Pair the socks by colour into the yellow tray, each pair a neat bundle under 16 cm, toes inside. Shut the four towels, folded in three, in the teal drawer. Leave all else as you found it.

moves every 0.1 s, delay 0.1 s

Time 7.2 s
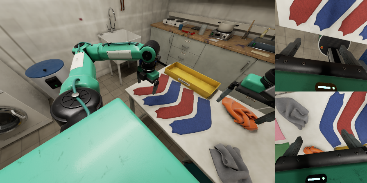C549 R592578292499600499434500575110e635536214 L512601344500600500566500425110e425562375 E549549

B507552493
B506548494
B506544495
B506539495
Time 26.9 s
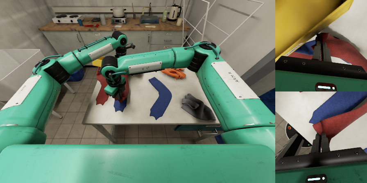C552 R474614326500600500547500588004e567553333 L474614391500600500544500410004e408568329 E500552

R515500502 L516498502
R516500503 L516498502
R516499502 L516498502
R516499502 L516499502
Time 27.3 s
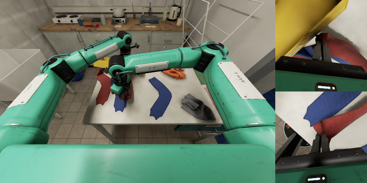C552 R481614328500600500547500588004e574553333 L481614393500600500544500410004e414568331 E500552

R515499502 L516499502e517496504
R514500502 L515499502
R512500502 L513498501
R509499501 L509499500
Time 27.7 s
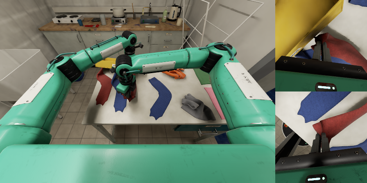C552 R487615329500600500547500588004e580553332 L487614394500600500544500410004e420567332 E500552

R505499500
hold
hold
L500498499
